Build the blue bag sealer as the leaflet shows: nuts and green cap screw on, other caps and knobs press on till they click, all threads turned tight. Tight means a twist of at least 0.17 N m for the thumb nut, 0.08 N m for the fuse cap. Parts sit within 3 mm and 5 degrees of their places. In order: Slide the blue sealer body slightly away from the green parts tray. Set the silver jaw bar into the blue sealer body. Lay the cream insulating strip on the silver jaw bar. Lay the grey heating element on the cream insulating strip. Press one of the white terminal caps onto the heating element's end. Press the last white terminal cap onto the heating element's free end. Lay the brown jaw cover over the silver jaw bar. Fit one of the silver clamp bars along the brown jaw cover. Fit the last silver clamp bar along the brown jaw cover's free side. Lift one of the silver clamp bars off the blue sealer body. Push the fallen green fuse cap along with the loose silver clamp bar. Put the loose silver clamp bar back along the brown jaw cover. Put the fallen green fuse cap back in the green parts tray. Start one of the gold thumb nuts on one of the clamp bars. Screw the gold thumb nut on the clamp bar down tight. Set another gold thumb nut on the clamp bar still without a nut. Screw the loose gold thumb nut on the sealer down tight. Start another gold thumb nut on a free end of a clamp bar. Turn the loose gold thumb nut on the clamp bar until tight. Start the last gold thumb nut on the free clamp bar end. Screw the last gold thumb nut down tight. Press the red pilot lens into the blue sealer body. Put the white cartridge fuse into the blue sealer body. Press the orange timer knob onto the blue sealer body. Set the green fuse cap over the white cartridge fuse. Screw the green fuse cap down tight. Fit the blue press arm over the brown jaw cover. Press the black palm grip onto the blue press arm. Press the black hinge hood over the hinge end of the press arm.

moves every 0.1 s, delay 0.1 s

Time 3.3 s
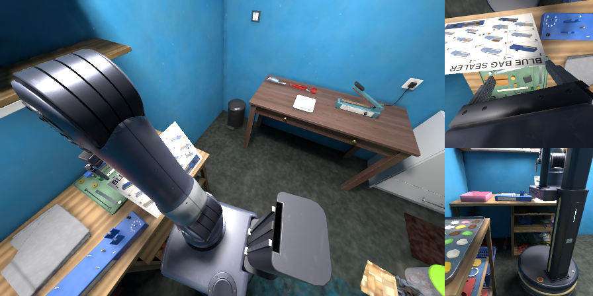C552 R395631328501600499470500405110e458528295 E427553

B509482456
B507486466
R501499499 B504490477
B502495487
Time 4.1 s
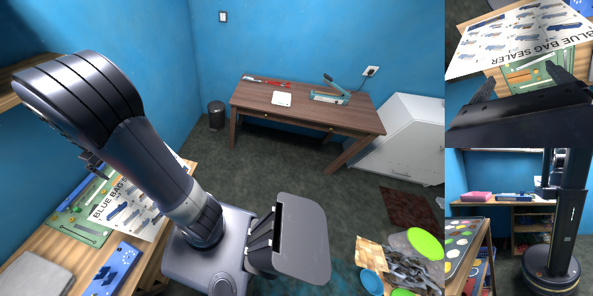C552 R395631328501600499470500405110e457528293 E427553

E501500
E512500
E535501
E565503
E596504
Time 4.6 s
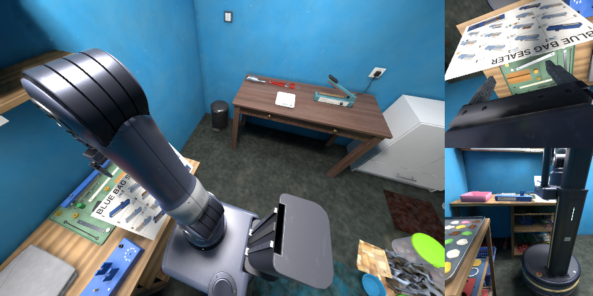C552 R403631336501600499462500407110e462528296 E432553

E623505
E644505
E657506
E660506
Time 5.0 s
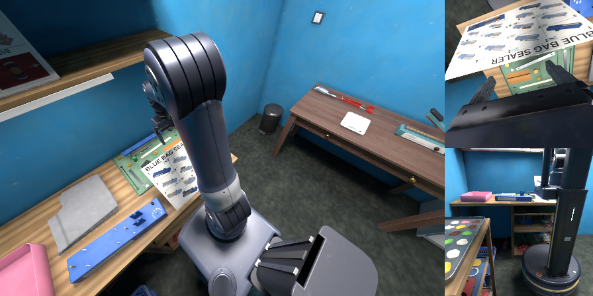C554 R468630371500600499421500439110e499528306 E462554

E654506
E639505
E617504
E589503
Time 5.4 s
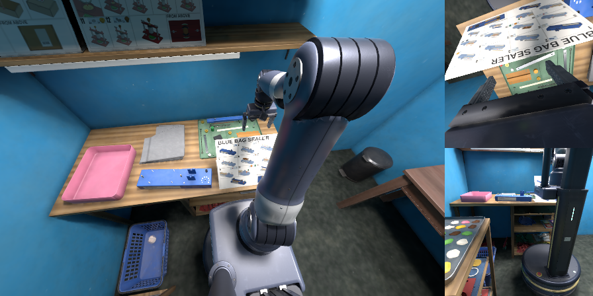C555 R559630362500600499400500500110e544527292 E500555

E555502
hold
hold
hold
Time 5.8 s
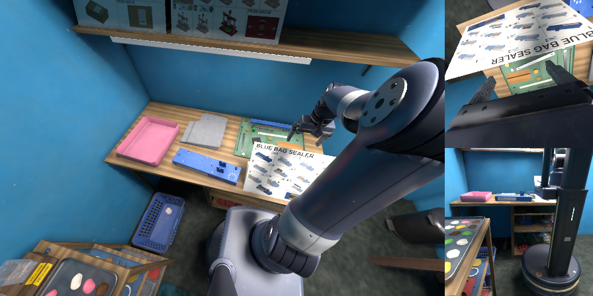C556 R588630344500600499403500524110e557527279 E514556

hold
hold
hold
R486500501500496500500
R471500502500491500500
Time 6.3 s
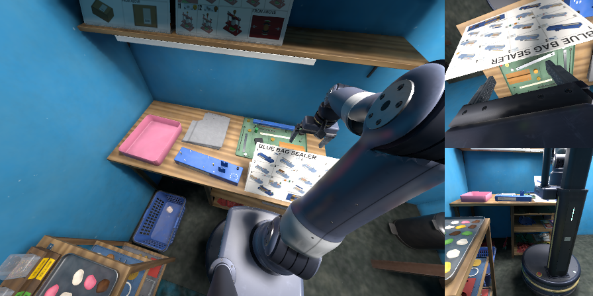C556 R587630343499600499403500523110e556527279 E514556

R457500503500486500500
R448501504500483500500
R440501505500481500500
R436501506500480501500
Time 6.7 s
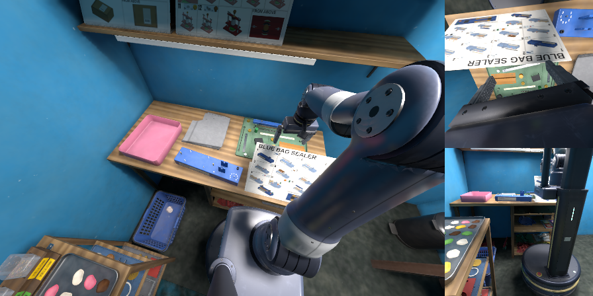C556 R565630346500600499400500499110e549526277 E514556

R433500506501479501500
R433501506501478501500
R432501505500478501500
R433501505500479501500
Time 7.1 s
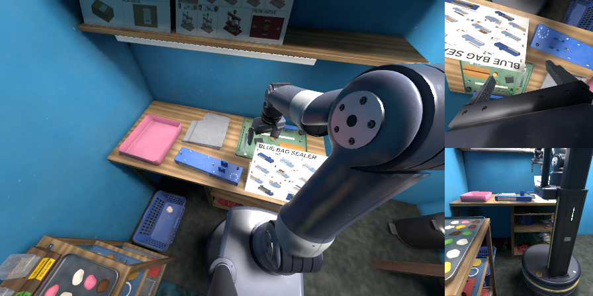C556 R537631348500600499406500467110e542526278 E514556

R433501506500479501500
R432501506500478501500
R432501506500478501500
R433502506500478501500
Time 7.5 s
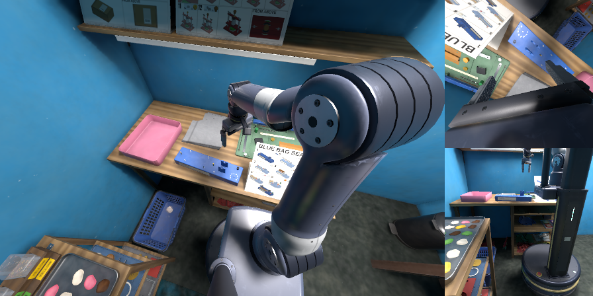C556 R508631351501600499421500439110e533528284 E514556

R434508505500478501500
R440518505501479501500
R455537504501479501500
R472553503500479501500
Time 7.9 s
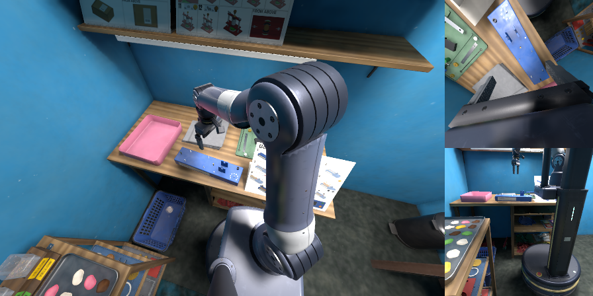C556 R483640353501600500445500417110e520535293 E514556

R487560502500482501500
R497561501500486501500
R501555500
R501547500501498500500
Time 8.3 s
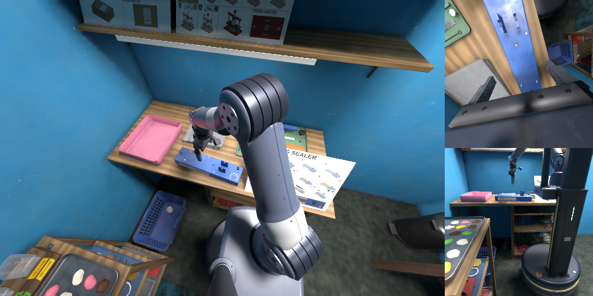C556 R480665354500600499462499407110e511546304 E514556

R501538500
R501532499
R501523500
R501515499
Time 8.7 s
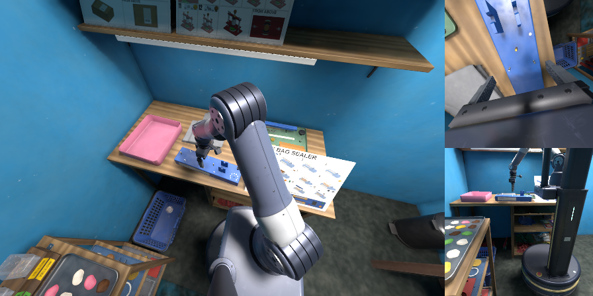C556 R480680354500600500463500407110e507554311 E514556

R501507499
hold
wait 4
R502499499
hold
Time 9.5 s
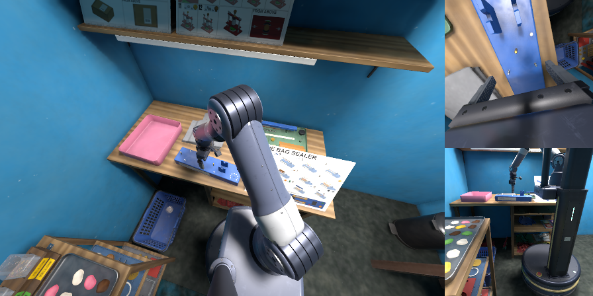C556 R480682354500600500463500407110e507555311 E514556

hold
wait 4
R502507495
R504516492
R504521493
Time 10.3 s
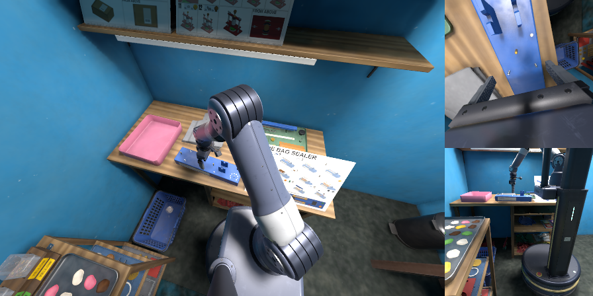C556 R481684353500600500463500407110e506556312 E514556

R503521496
R501517498
R501512500
R501506500
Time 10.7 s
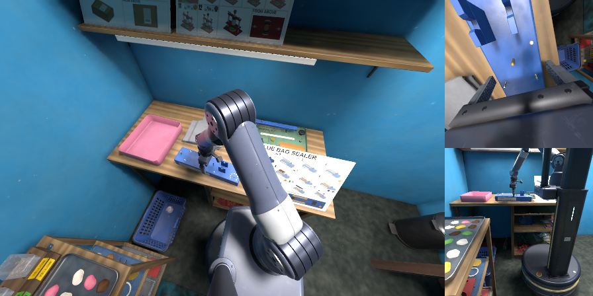C556 R481692351500600500463500407110e504561315 E514556

hold
hold
R500507499
R500515499
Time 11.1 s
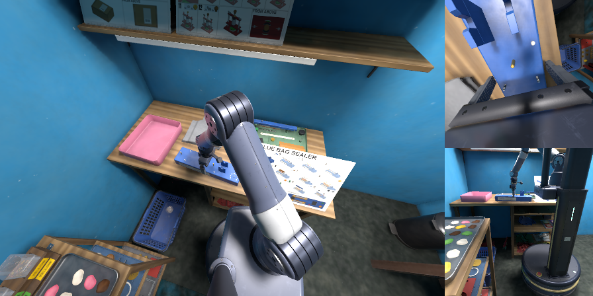C556 R481693352500600500463500407110e504562316 E514556

R501516499
R501510500
R501505500
hold
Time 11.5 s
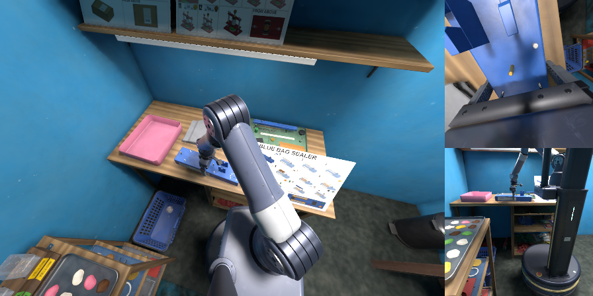C556 R481699352500600500463500407110e502566318 E514556

hold
hold
R500499499500500501460
R500499499500500501460
R501499499500500500460
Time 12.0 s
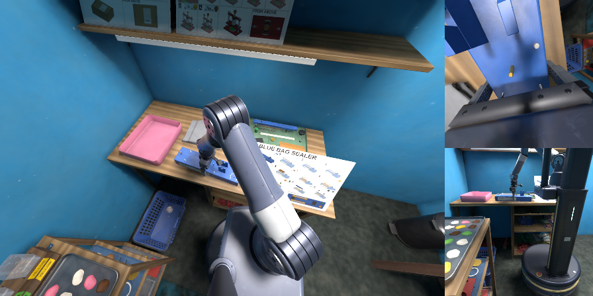C556 R481700352499600500463500407103e503566318 E514556

R501499498500500500460
R501499499500500500490
R501499499500500500490
R500496499500499500490
R498490500500497500500
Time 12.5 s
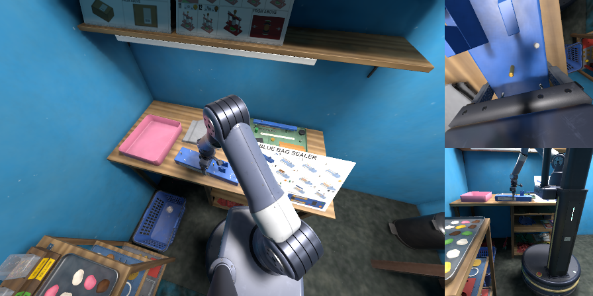C556 R481700352499600500463500407100e503566318 E514556

R494487503500493500500
R487487508500488500500
R482489510501485500500
R481484510501485501500
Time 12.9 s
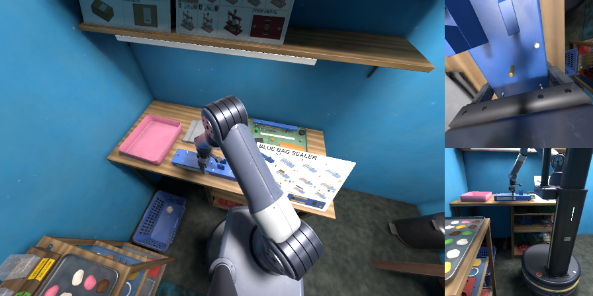C556 R477698354501600499479499402100e501567318 E514556

R484487508501488501500
R490494506501494501500
R496502502500498500500
R499500501
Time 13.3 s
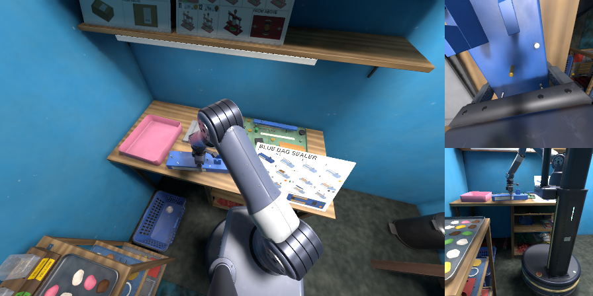C556 R472699357500600500491500400100e499569318 E514556

R500497500
hold
hold
R501500499500501500510
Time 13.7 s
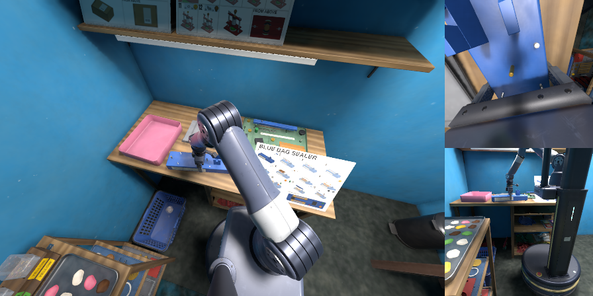C556 R471700357500600500492500400100e499570318 E514556

hold
hold
hold
R502493498
